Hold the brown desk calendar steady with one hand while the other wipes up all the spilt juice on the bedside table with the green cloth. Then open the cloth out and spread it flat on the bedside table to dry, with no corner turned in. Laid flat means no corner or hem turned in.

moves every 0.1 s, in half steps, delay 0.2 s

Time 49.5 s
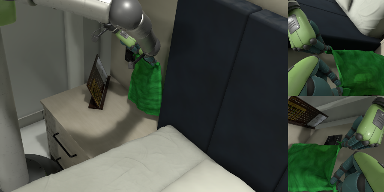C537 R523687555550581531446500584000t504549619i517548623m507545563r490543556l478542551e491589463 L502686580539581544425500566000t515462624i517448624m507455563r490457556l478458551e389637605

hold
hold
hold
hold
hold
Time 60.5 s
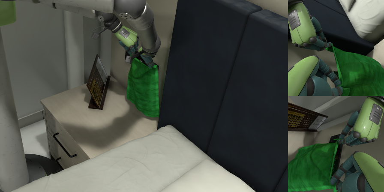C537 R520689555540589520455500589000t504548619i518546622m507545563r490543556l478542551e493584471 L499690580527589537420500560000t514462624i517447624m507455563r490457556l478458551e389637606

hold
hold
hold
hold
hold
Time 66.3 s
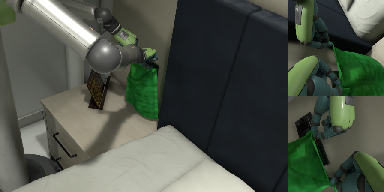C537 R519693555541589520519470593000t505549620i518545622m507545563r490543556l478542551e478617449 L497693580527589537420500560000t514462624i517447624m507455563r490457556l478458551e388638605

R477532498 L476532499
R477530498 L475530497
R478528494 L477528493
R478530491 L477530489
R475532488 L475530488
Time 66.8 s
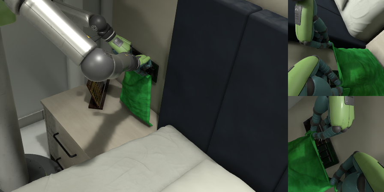C537 R513702554541589520519470593000t505549620i518545622m507545563r490543556l478542551e474624448 L491702579528589537420500560000t514462624i517447624m507455563r490457556l478458551e383643605

R474534481 L473534483
R474538476 L473538478
R476538477 L474538476
R475536479 L473536478
R480530482 L477528482
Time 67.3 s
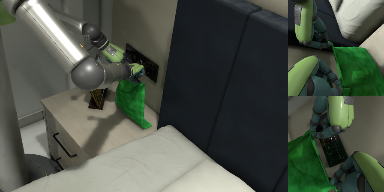C537 R506711549541589520519470593000t505549620i518545622m507545563r490543556l478542551e467631445 L484711575527589537420500560000t514462624i517447624m507455563r490457556l478458551e377648602

R485524486 L485522486
R491514491 L493514492
hold
R500500500
hold
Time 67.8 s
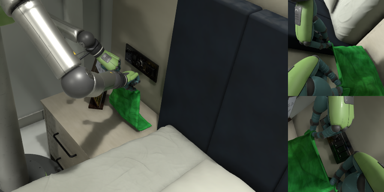C537 R502717545541589520519470593000t505549620i518545622m507545563r490543556l478542551e461636443 L480717571527589537420500560000t514462624i517447624m507455563r490457556l478458551e373652599

hold
hold
hold
hold
hold
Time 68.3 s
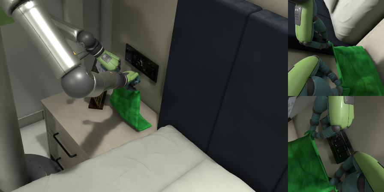C537 R502717545541589520519470593000t505549620i518545622m507545563r490543556l478542551e461636443 L480717571527589537420500560000t514462624i517447624m507455563r490457556l478458551e373652599

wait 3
L498500499
hold
R498502499
R491510491498498504500 L492510494496500500500
R482522482495494506500 L481522484493502501500
R475532474494492508500 L470534475492504503500
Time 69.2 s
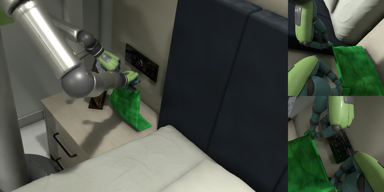C537 R502717545541589520519470593000t505549620i518545622m507545563r490543556l478542551e461636443 L480717571527589537420500560000t514462624i517447624m507455563r490457556l478458551e373652599

R468540469494492508500 L466540468490504502500
R460548463495494506500 L459548465490502502500
R458548462495494506500 L457548464493502501500
R455552460494492508500 L455552460493502501500
R459550460495492506500 L456552461490502502500
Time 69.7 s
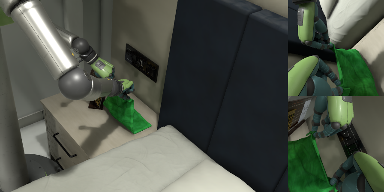C537 R494726538534592518515476596000t505549620i518545622m507545563r490543556l478542551e458637440 L472726564527592529421504562000t514462624i517447624m507455563r490457556l478458551e368656597

R458550462495494506500 L456550461490504502500
R457550459492494507500 L455548460490504502500
R458546462492492507500 L456546463492502503500
R455548460494492508500 L454548462492502503500
R458544462495494506500i502489494 L456544463491502500500
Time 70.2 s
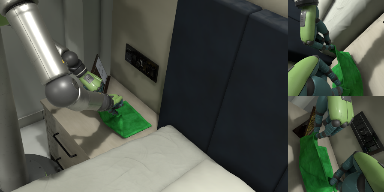C537 R482740527527595514510482598000t505549620i518545622m507545563r490543556l478542551e450641437 L460740552526594520423508563000t514462624i517447624m507455563r490457556l478458551e361660591

R457546459495494506500 L456544461491504500500
R456546461494492508500 L456544461490504502500
R456544463494492508500 L458544462490502502500
R462540468493494505500 L462540468492502503500
R468536474493494505500 L468534474493502501500
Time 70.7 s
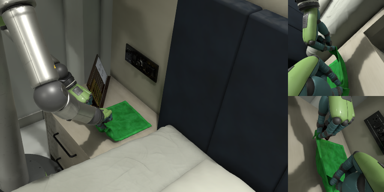C537 R470752516519598511504488599000t505549620i518545622m507545563r490543556l478542551e442645435 L449752542525596512424512564000t514462624i517447624m507455563r490457556l478458551e356663585

R474534476494492508500 L474534476490504502500
R476530480494492508500 L476532477490504502500
R479532483494494508500 L481532484492502503500
R483534485495494506500 L481534484493502501500
R485532486 L486530487
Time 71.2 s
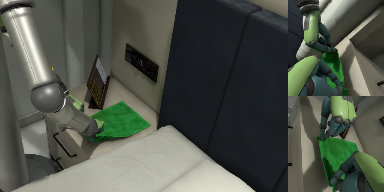C537 R462762508513599506498494600000t505549620i518545622m507545563r490543556l478542551e440647437 L440762534524597503426516565000t514461624i517447624m507455563r490457556l478458551e358664581

R486526489 L488526488
R490516493 L493516492
L496506498
hold
hold
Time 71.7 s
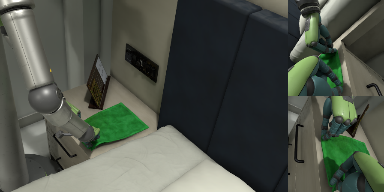C537 R458769505510599504496496600000t505549620i518545622m507545563r490543556l478542551e437651440 L436769530524597500426518565000t514461624i517447624m507455563r490457556l478458551e362663575

R503500499 L499500502
R504500497t511507498i501494497m500500502r500500502l500500501 Lt503484494i503515494m500500502r500501502l500501501
R504500495t508494502i499506501m500499507r500497503l501498503 L496500503t501496498i500502498m500501507r500504504l501503503
R503500495t507489504i498512504m500499506r500498508l501498507 L496500503t501503501i499495501m500500507r500502508l501502507
R502500496t506481505i496519504m500499508r500499505l500499504 L496502505t500510501i497488501m500501509r500501505l501501505
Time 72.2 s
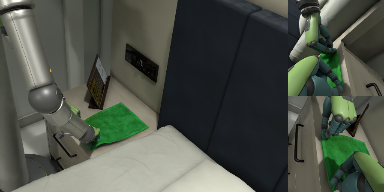C537 R458769505510599504496496600000t505549620i518545622m507545564r490543557l478542552e437651440 L436769530524597500426518565000t515462624i518447625m507455564r490458557l478459552e362663576

R504498497t513481506i496519505m500500506r500500503l500499502 L497500505t500507501i498492501m499500505r500500503l500500503
R504490495t516475505i495526504r500500502l500500502 L496492505t500509500i499491500r500500502l500500502
R504482497t508493501i499507501 L496482503t500501500i500499500m500500501r500500502
R502480496t500496500i500504500r500500502 L496480503t500505500i500495500r500500502l500500502
R502480496t497496499i501503499r500500502l500500501 L498480504t500506500i500494500
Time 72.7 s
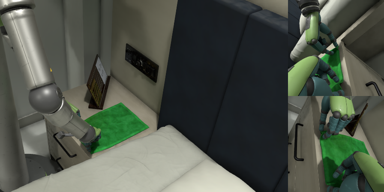C537 R459768504510599504496497600014t518527625i514568626m507544574r490540564l478539558e437650439 L435768531524597500426518565010t515471624i515435625m506456574r490460564l478461558e360663578

R502478496t497496500 L496478503r500500501
R502480496 L496480503i500496500
R501488498t499499500i500501500 L499488502l501500500
hold
hold
